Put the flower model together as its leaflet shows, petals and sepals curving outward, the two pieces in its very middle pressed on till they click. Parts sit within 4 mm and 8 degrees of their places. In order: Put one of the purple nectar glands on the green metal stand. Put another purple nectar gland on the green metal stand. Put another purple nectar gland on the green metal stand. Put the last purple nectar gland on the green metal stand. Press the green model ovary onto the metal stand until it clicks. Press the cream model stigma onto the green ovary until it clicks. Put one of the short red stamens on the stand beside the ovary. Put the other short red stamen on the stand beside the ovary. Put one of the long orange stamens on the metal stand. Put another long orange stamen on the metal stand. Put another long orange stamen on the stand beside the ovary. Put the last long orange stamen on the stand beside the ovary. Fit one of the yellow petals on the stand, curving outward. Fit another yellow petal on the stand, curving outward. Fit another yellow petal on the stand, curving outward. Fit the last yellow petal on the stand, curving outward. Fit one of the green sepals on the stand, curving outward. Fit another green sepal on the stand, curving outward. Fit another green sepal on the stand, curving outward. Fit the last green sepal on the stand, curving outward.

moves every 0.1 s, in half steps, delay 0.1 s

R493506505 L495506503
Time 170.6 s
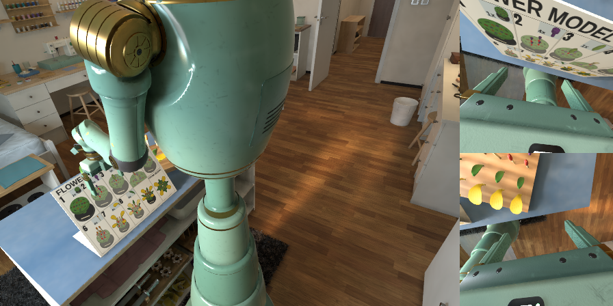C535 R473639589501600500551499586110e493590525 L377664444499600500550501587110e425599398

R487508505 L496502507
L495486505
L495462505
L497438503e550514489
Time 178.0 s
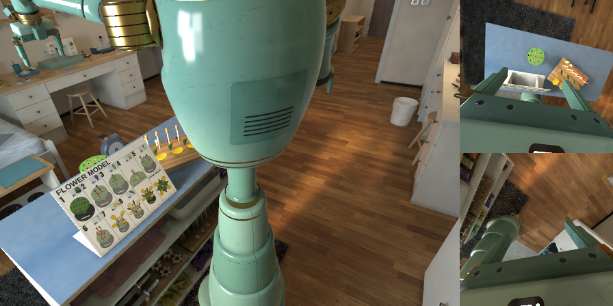C535 R602639566501600500595499532110e575590505 L332563503483597517558496581110e409531495

B510492442
B512491434
R486494491 B513490428
R477484482 B513488421
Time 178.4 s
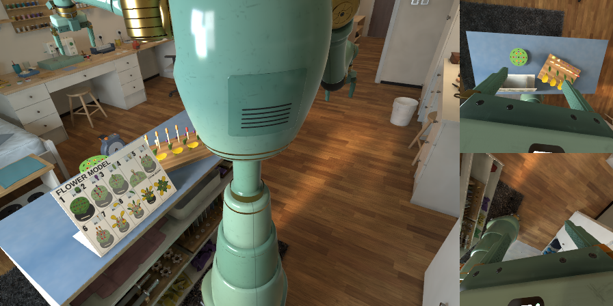C535 R623641558501600499598500519110e584592495 L347563532485597518569497573110e418530512

R479484483 B513488418
B513488419
B512488424
B512488428
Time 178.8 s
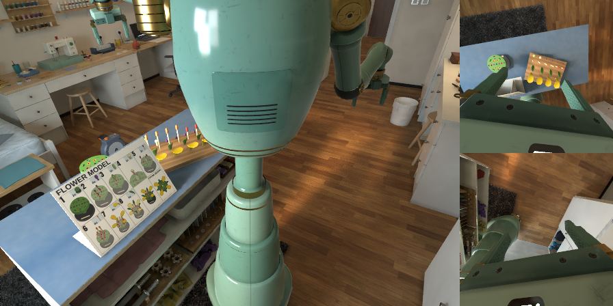C535 R648639529501600500600499494110e595594480 L374563572491597522584495554110e438530536

B511490436
B509492445
B507494456
B505496469
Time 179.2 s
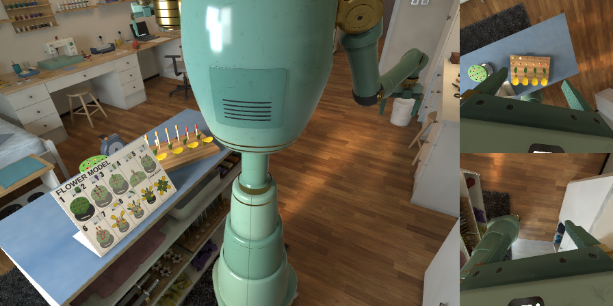C535 R667640505501600499597499475110e604593467 L405563599495597523593496537110e460530551

B503497482
hold
hold
hold
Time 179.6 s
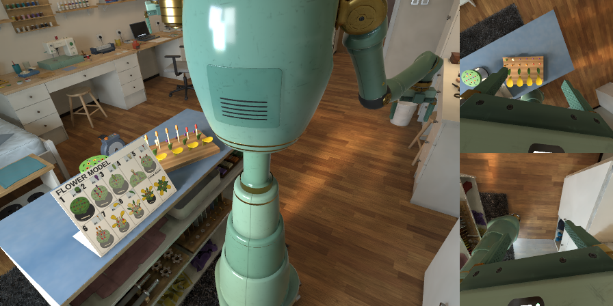C535 R671640497500600499595499469110e606593463 L416563607496597523595496531110e467530555

hold
hold
hold
R497502503
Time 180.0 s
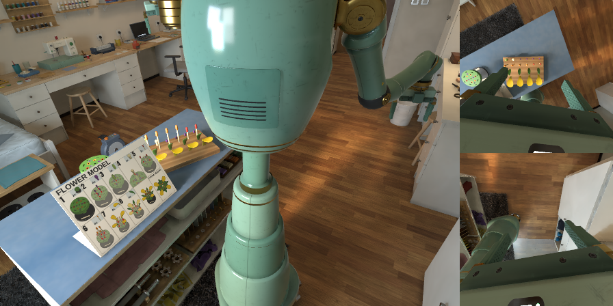C535 R671640497501600499595499469110e606593463 L416563606497597524595496531110e467530555

hold
hold
hold
R497500503 L498504508
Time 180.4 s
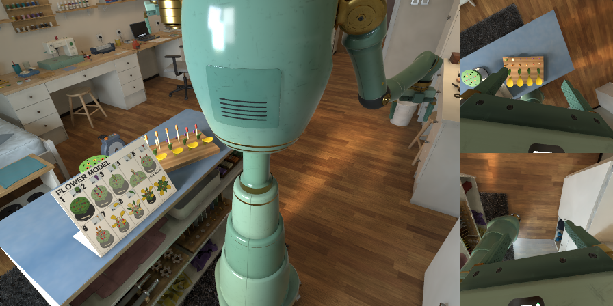C535 R671640497501600499595499469110e606593463 L416563606496597524595496531110e467530555

R497504503 L498508508
R497510503e518506484 L496514509e551502491
R498520502e518516486 L493524511e551510491
R495530503e518526486 L494532509e551520491
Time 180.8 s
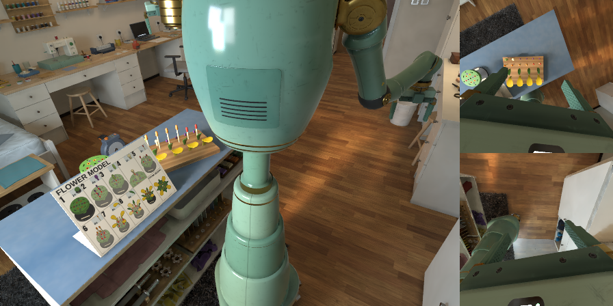C535 R671640497501600499595499469110e606594463 L416564606496597524595496531110e468531555

R497538503e518532486 L496538509e553526492
R497546503e518538486 L498546510e553534492
R497552503e518542484 L496554509e553540492
R497560503e519542482 L496562509e553544492
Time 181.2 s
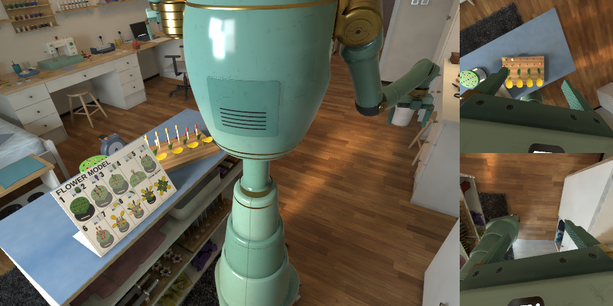C535 R671648497501600499595499469110e605602464 L416571606497597524595496531110e468538555

R496552501e518542484 L496556509e551540491
R496548501e518540484 L496552509e551538491
R497546503e518540486 L496548509e551536491
R497548503e518540486 L496548507e549538493
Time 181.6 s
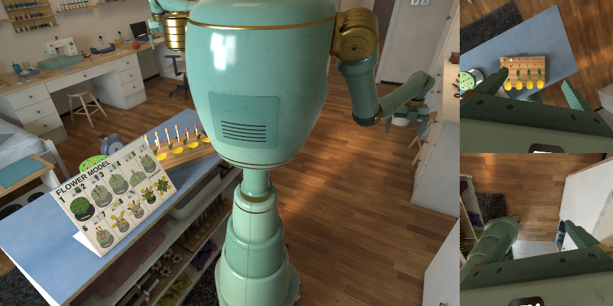C535 R671658497501600499595499469110e605611464 L416582606497597524595496531110e469547555

R497542503e517540488 L496544509e549534493
R497542503e518540486 L496546509e549534493
R497546503e518540486 L496550509e549536493
R497546503e518540486 L496550507e549538493
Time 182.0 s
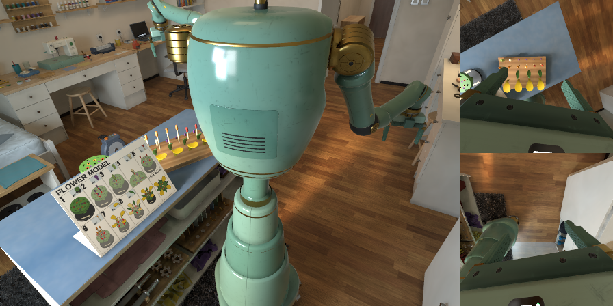C535 R671668497501600499595499469110e605621464 L416591606496597524595496531110e469556555

R498544502e517540488 L496546507e549534493
R498544502e517540488 L496546509e549534493
R498546502e517542488 L496548509e548536495
R497548503e517542488 L496548509e548538495
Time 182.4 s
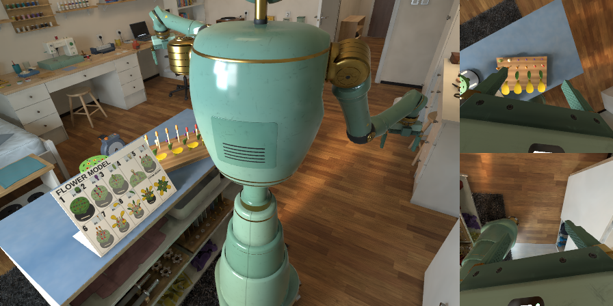C535 R671677497501600499595499469110e604630465 L416601606496597524595496531110e470565556

R497546503e515542489 L498546508e548536495
R495546503e515542487 L498548508e548536495
R495542503e515542487 L496546507e548534495
R496544501e515542489 L496548507e546534496
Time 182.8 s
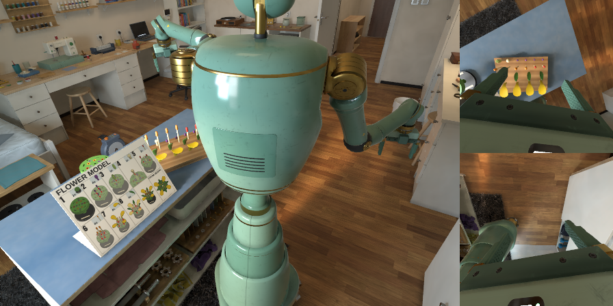C535 R671686497501600499595499469110e604639466 L416610606496597524595496531110e471574557

R498546502e517542489 L496548507e546534496
R498546502e517542489 L496548507e546536496
R497544503e516542491 L496546507e546534496
R497544503e516542491 L496546507e546534496
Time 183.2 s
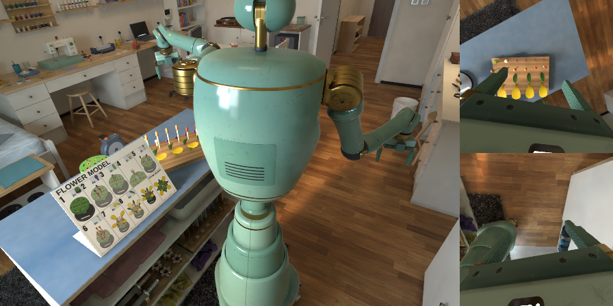C535 R671694497500600499595499469110e604649467 L416618606497597524595496531110e472583558

R497544503e516542491 L496548507e546534498
R500544502e514542491 L496548507e546534498
R498544502e514542493 L496546507e546534498
R497542503e513542495 L496544507e546532498
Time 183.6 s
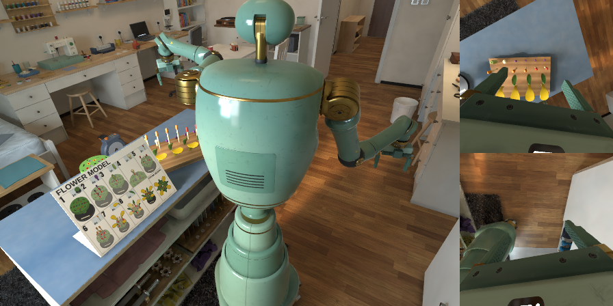C535 R671704497500600499595499469110e603659468 L416628606496597524595496531110e473592559

R497540503e513544497 L496542507e546530498
R498536502e512544501 L497538505e545526500
R498530502e512536501 L497532505e544520498
R497518503e513520497 L497520505e542508495
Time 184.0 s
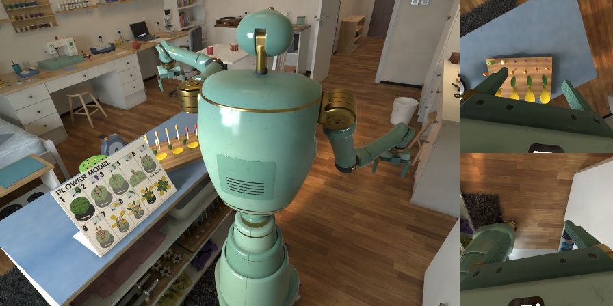C535 R671712497500600499595499469110e602668471 L416636606496597524595496531110e474600561

R497508503e514506491 L497510505
Re515500487
R498504502
R497504503500500500500
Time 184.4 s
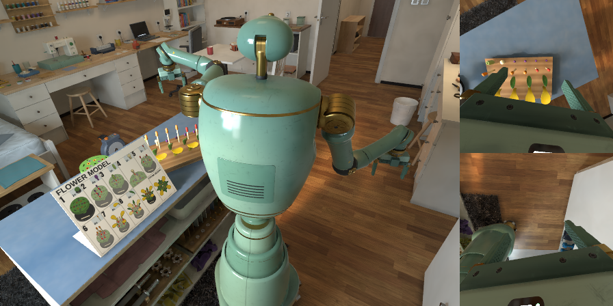C535 R671714497501600499595499469110e602671473 L416638606496597524595496531110e475602562

hold
hold
R498502502 L501500515498500500500
L506494526494500501460
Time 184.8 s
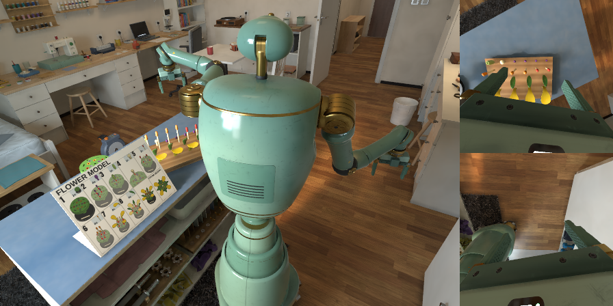C535 R671714497501600500595499469110e602671473 L416638606496597523595496531110e475602562

L512520536491502502460
L515564540489502504460
L511604533491502502460
L501624521498500502460
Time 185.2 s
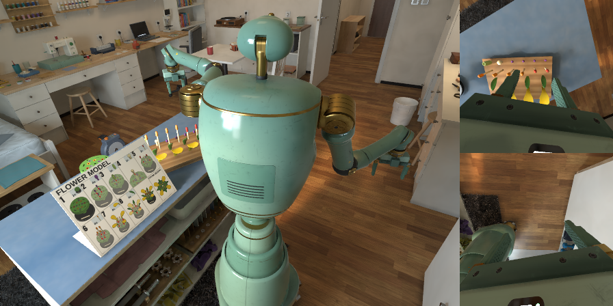C535 R671714497501600500595499469110e602671473 L419642611496598518595499530066e473604562

L496636509500500500486
L497638505
L496636507
L498638508
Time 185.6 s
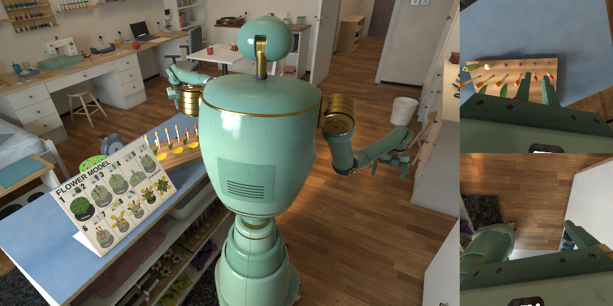C535 R671714497501600500595499469110e602671473 L419671613495599516595499530023e472620560

L496634509
L496630509
L496608509
L498580510
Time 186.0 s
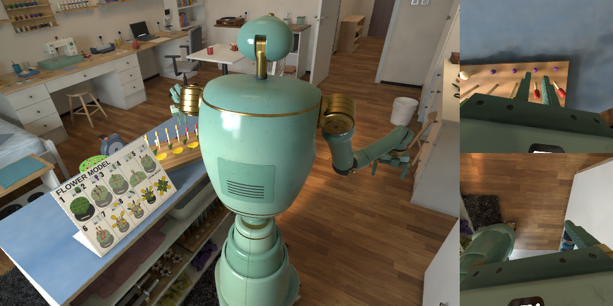C535 R671714497501600500595499469110e602671473 L419697613495599516595500530023e467635556

L498550510
L496530509
L496518509
hold
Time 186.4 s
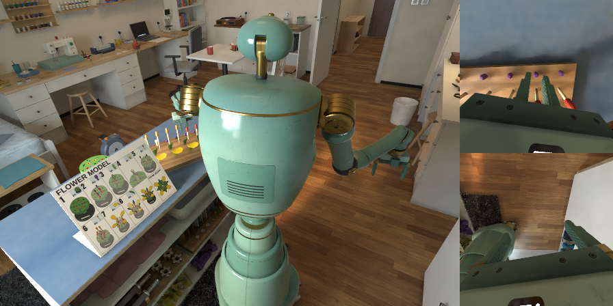C535 R671714497500600500595499469110e602671473 L419706613495598517595500530023e464640553

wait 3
L498508510
L498510508
hold
hold
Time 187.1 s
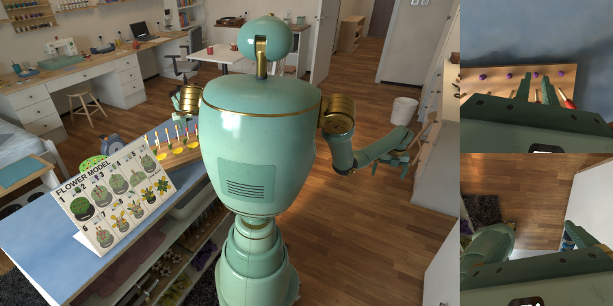C535 R671714497501600500595499469110e602671473 L419706613495598517595500530023e464641553

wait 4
L496520509500500502500
L495534511
L495542511
L495540511
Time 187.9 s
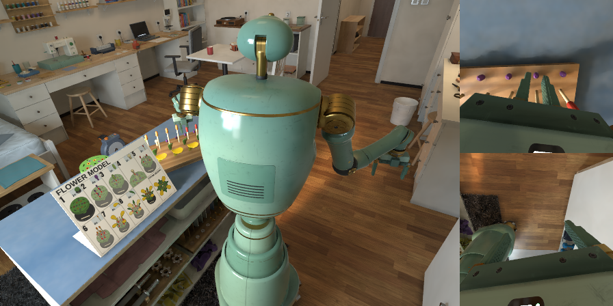C535 R671714497501600500595499469110e602671473 L419709613494598517595500530023e463642552

L495528511
L495518511500498500477
hold
hold
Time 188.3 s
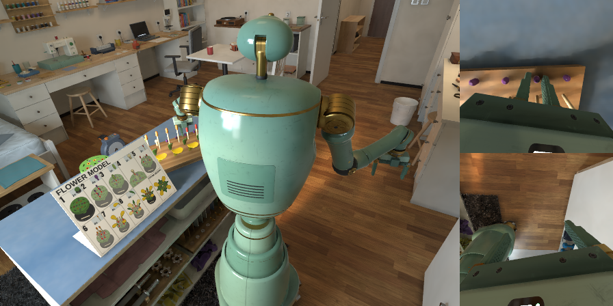C535 R671714497501600500595499469110e602671473 L419713613494598517595500530022e461643552

hold
L498508510
L498492510
L498470510
L498432508
